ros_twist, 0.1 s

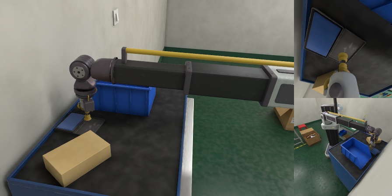R 634 661 39, 2 3 -100, -9 -100 -3, 0. Camera -29 873 510, 71 -50 -50, -56 -83 2

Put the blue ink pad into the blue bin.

twist: {linear: {x: 0.006, y: 0.001, z: -0.094}, angular: {x: -0.02, y: 0.02, z: 0.00}}
gripper: {position: 0.000}
